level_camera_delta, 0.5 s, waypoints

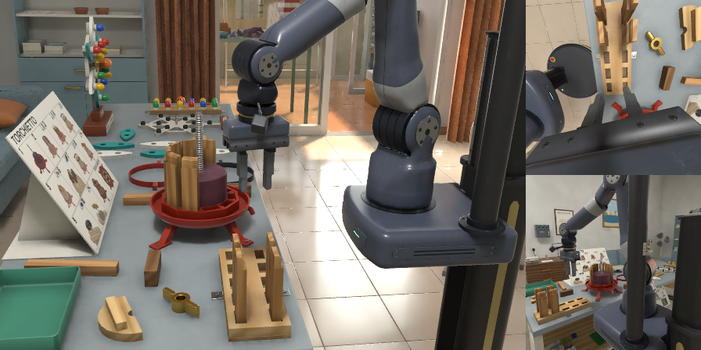R -5 380 979, 0 100 1, -93 1 -36, 36. Base. Camera 587, 1 35 94, 100 -2 0

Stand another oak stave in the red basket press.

R475545395499525501500 B500499501
